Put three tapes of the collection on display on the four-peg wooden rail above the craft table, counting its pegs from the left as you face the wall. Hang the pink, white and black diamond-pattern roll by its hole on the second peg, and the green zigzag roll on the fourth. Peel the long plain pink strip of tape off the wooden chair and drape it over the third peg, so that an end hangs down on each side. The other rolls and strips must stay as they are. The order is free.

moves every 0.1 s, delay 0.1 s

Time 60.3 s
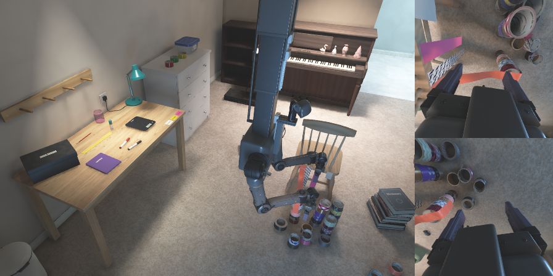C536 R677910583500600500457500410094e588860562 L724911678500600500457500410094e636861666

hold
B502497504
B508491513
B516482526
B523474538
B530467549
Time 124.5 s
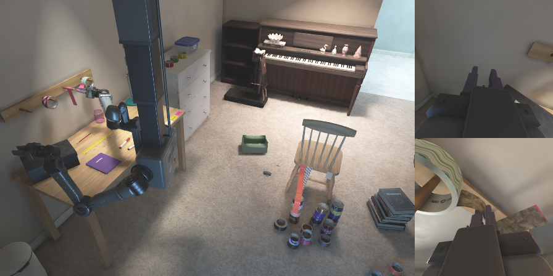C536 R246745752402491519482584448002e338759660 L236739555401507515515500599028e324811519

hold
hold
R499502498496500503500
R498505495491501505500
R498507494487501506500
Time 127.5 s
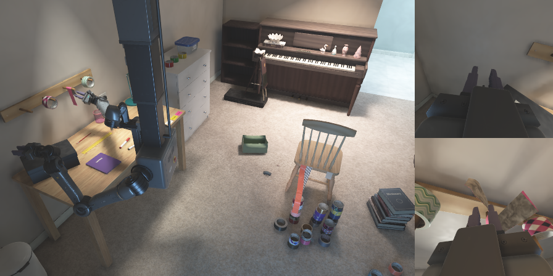C536 R243750745406482528467553422027e340751652 L236739555401507515515500599028e324811519

R502505503
R505514507
R509525512
R513534516
R516540519501501499500e498510515
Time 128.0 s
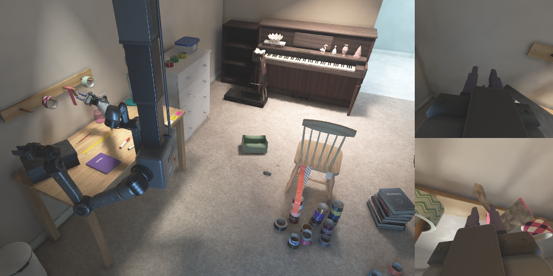C536 R245756748406482527467553422027e339753654 L235739555401507515515500599028e324811519

R517544519501501497500
R522539516503501495500
R528530511506502494500
R534516502508502493500
R540503494509502491500
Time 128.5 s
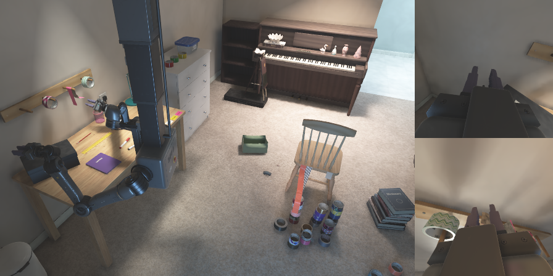C536 R256776757405486529469559425027e338759659 L236739555401507515515500599028e324811519

R538493490508502492500
R531491489506502494500
R521493492504501496500
R509496497
R501498500
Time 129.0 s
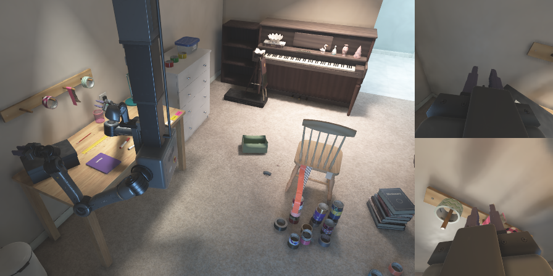C536 R274775753405495531475572435027e337765647 L236739555401507515515500599028e324811519

hold
hold
hold
hold
hold
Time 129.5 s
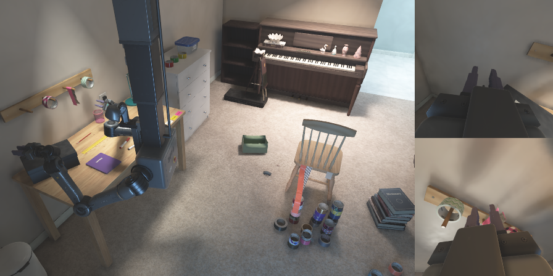C536 R275775753405495531475572435027e337766646 L236739555401507515515500599028e324811519

hold
hold
hold
hold
hold
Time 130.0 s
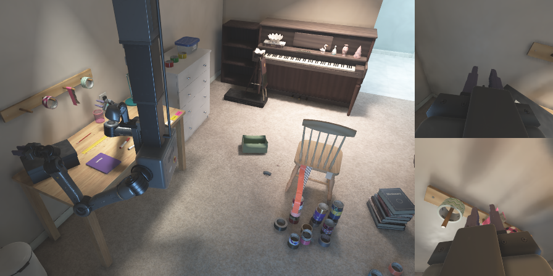C536 R275774753405495531475572435027e337766646 L236739555401507515515500599028e324811518

hold
hold
hold
hold
hold
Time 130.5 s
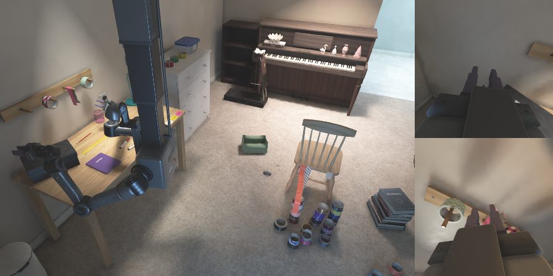C536 R275774753405495531475572435027e337766646 L236739555401507515515500599028e324811518

hold
hold
hold
hold
hold
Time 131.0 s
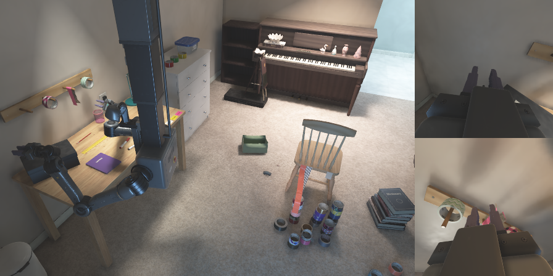C536 R275774753405495531475572435027e337766646 L236739555401507515515500599028e324811519

hold
hold
hold
hold
hold
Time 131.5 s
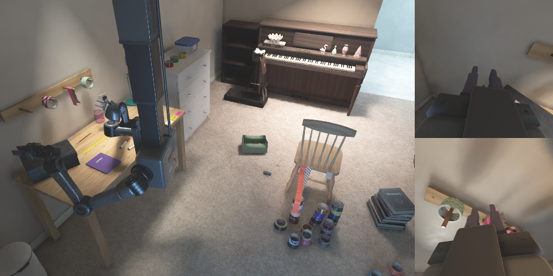C536 R275774753405495531475572435027e337766646 L236739555401507515515500599028e324811519

hold
hold
hold
hold
hold
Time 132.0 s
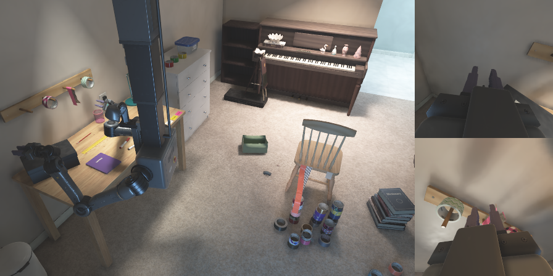C536 R275774753405495531475572435027e337766646 L236739555401507515515500599028e324811519

hold
hold
hold
hold
hold
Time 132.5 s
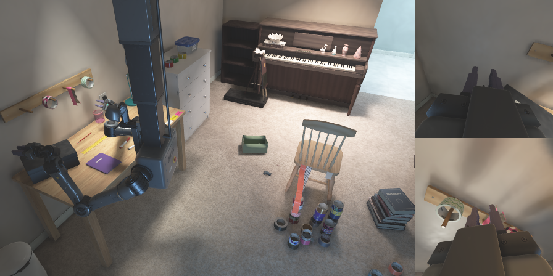C536 R275774753405495531475572435027e337766646 L236739555401507515515500599028e324811519

hold
hold
hold
hold
hold
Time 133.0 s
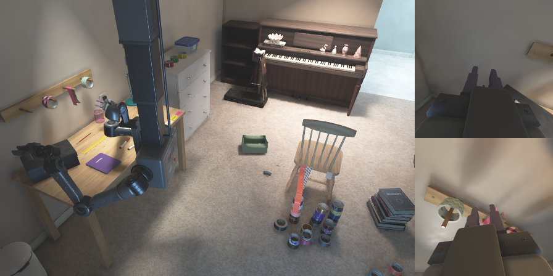C536 R275774753405495531475572435027e337766646 L236739555401507515515500599028e324811519

hold
hold
hold
hold
hold
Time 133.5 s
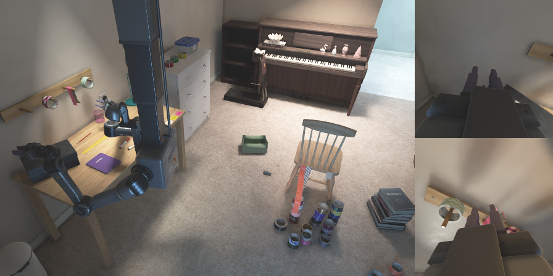C536 R275774753405495531475572435027e337766646 L236739555401507515515500599028e324811519

hold
hold
hold
hold
hold
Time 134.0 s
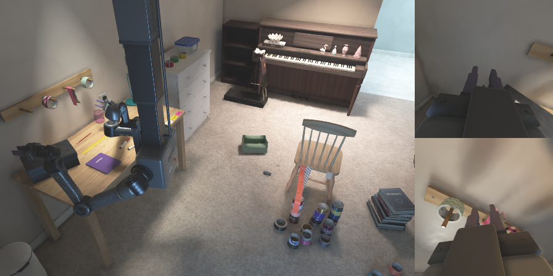C536 R275774753405495531475572435027e337766646 L236739555401507515515500599028e324811519

hold
hold
hold
hold
hold
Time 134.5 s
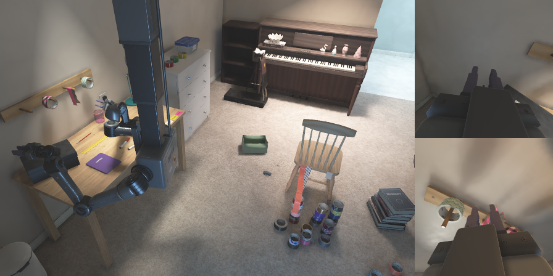C536 R275774753405495531475572435027e337766646 L236739555401507515515500599028e324811519

hold
hold
hold
hold
hold
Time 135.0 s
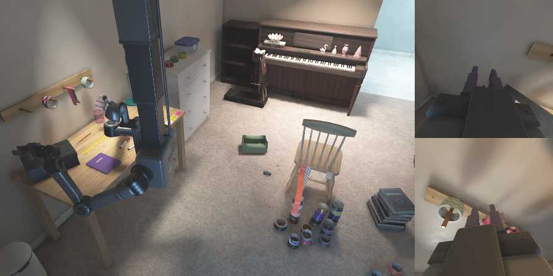C536 R275774753405495531475572435027e337766646 L236739555401507515515500599028e324811519

done
